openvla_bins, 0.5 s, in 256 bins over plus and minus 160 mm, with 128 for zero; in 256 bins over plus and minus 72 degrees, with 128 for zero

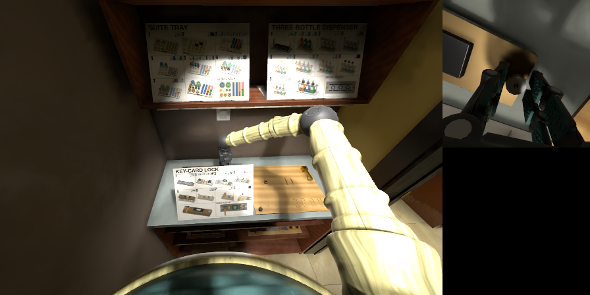R 26 140 1031, 1 76 65, 98 -14 15, 32. Base. Camera 843, 0 -76 -65

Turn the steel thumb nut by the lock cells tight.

128 128 128 128 95 100 0 128 128 128
